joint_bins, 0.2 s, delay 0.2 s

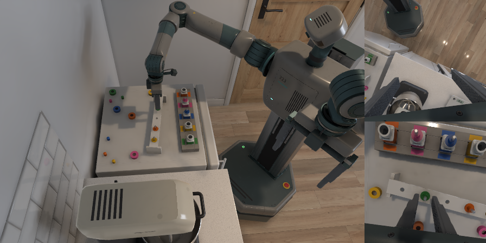R joints 117 71 -121 113 -84 82 -107, 509 -452 947, 0 1 -100, 56 83 0, 32. L joints 146 32 -114 81 -46 106 -135, 538 234 1351, 0 0 -100, 0 100 0, 128. Torso joints 675. Base. Camera 993 278 1940, -41 -45 -79, -77 64 3

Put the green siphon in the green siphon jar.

127 128 128 128 127 127 128 63 128 128 128 128 128 128 128 255 128 128 128 128
